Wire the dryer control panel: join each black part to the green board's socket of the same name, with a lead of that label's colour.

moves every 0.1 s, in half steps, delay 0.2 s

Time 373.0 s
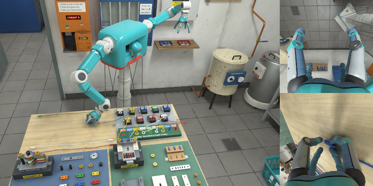C537 R410811560436575483569546445027t500478623i519500622m500519622r478500623e400713572 L600683736500600500442500419126t500573623i573500623m500427623r427500623e579662796

Ri498500501
Rt500506500i497500501m500497501r505500500
Rt500506500i502500501m500502501r505500500
Rt500505500r505500500
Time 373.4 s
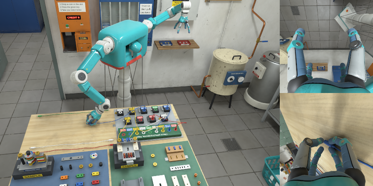C537 R410811560437575483569546445019t500483623i516500622m500516622r482500623e400713572 L601683736500600500442500419126t500573623i573500623m500427623r427500623e579662796

Rt500506500r505500500
Rt500506500r505500500
Rt500506500r505500500
Rt500506500r506500500
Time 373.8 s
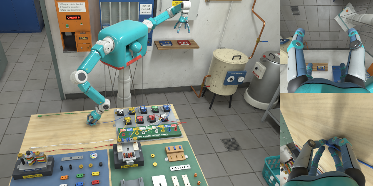C537 R410811560437575483569546445012t500490624i516500622m500516622r487500623e400713572 L601683736500600500442500419126t500573623i573500623m500427623r427500623e579662796

Rt500505500r506500500
Rt500501499r506500499
Rt500504498i499500500m500499500r505500498
Rt500508495i493500497m500493497r510500494
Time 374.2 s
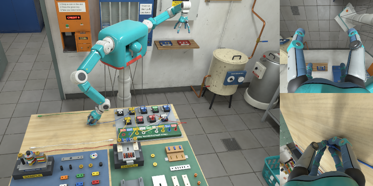C537 R410811560436575483569546445009t500494624i516500622m500517622r491500625e400713572 L601683736500600500442500419126t500573623i573500623m500427623r427500623e579662796

Rt500509495i492500496m500492496r511500493
Rt500509495i492500496m500492496r511500493
Ri493500497m500492497
hold
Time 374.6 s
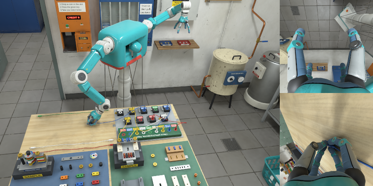C537 R410811560436575483569546445007t500495623i514500621m500515622r493500623e400713572 L600682736500600500442500419126t500573623i573500623m500427623r427500623e579662796

hold
R498496501
R497492499
R497490499t500509495i492500497m500491496r511500494
R500490500t500510495i491500496m500490495r513500493
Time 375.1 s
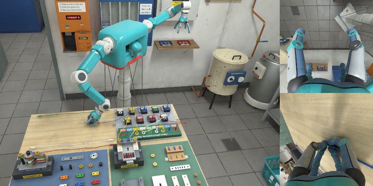C537 R410811560436575483569546445007t500495623i514500622m500515622r493500623e400712572 L600682736500600500442500419126t500573623i573500623m500427623r427500623e579662796

Rt500510494i490500495m500488494r514500491e504492495
R500494500t500511493i489500494m500487493r515500490
Rt500512493i488500494m500486493r517500490
R498498501t500512493i487500493m500485492r518500489
